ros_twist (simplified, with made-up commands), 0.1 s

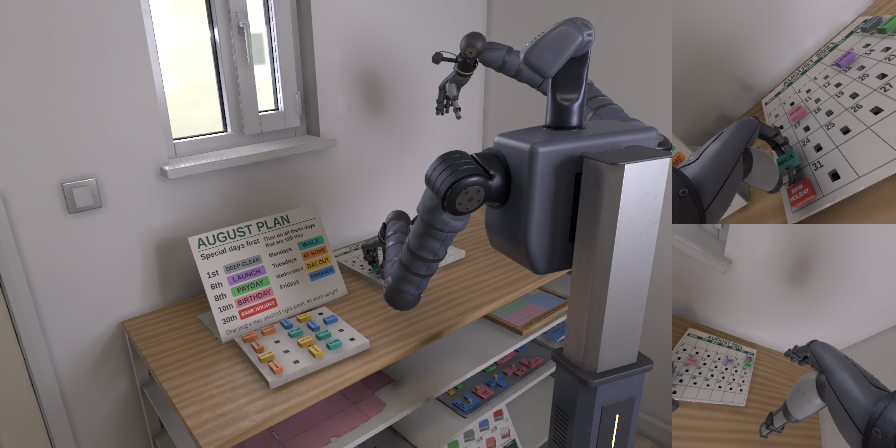R 614 -55 516, 0 0 -100, 100 0 0, 96, tips 15 -12 123, 21 106 124, 4 106 125, -13 107 122, -28 104 102. L 606 196 50, 6 2 -100, -95 -31 -7, 17, tips 15 -30 124, 23 -62 125, 7 -63 125, -10 -43 56, -22 -42 51. Base. Camera -791 725 745, 90 -26 -34, -29 -95 -6

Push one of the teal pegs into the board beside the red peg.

right_twist: {linear: {x: 0.000, y: 0.000, z: 0.000}, angular: {x: 0.00, y: 0.00, z: 0.00}}
right_gripper: {position: 0.096}
right_thumb: {thumb_x: 0.000, thumb_y: 0.000, thumb_z: 0.000}
right_index: {index_x: 0.000, index_y: 0.000, index_z: 0.000}
right_middle: {middle_x: 0.000, middle_y: 0.000, middle_z: 0.000}
right_ring: {ring_x: 0.000, ring_y: 0.000, ring_z: 0.000}
right_little: {little_x: 0.000, little_y: 0.000, little_z: 0.000}
left_twist: {linear: {x: 0.003, y: 0.004, z: -0.030}, angular: {x: 0.00, y: 0.00, z: 0.00}}
left_gripper: {position: 0.002}
left_thumb: {thumb_x: 0.000, thumb_y: 0.000, thumb_z: 0.000}
left_index: {index_x: 0.000, index_y: 0.000, index_z: 0.000}
left_middle: {middle_x: 0.000, middle_y: 0.000, middle_z: 0.000}
left_ring: {ring_x: 0.000, ring_y: 0.000, ring_z: 0.000}
left_little: {little_x: 0.000, little_y: 0.000, little_z: 0.000}
cmd_vel: {linear: {x: 0.000, y: 0.000}, angular: {z: 0.00}}
